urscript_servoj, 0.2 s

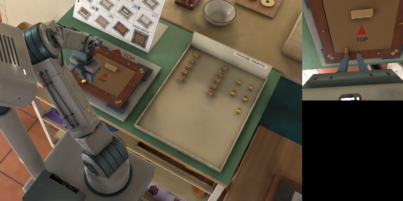R joints -78 37 -42 120 40 39 10, 368 299 80, -1 0 -100, -1 -100 0, 25. Torso joints 581. Base. Camera -280 -302 1319, 47 22 -85, 49 -87 4
servoj([-1.3628, 0.6415, -0.7354, 2.0909, 0.6987, 0.6795, 0.1675])
rq_move(197)
set_torso([0.581])
set_base([0.000, 0.000, 0.0000])

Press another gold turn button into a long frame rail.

servoj([-1.2681, 0.6067, -0.7552, 2.1546, 0.7030, 0.6527, 0.0369])
set_base([0.000, 0.000, -0.0004])
